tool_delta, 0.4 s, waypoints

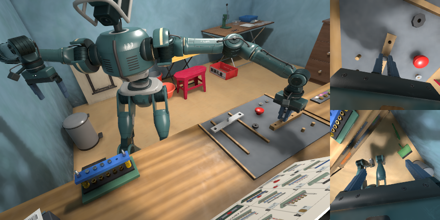R -525 313 597, 0 100 0, -100 0 7, 110. L 495 568 596, 0 100 0, -51 0 86, 14. Base. Camera 623, -8 60 80, 99 13 0

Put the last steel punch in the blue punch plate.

L501500481500500500494 B500500500
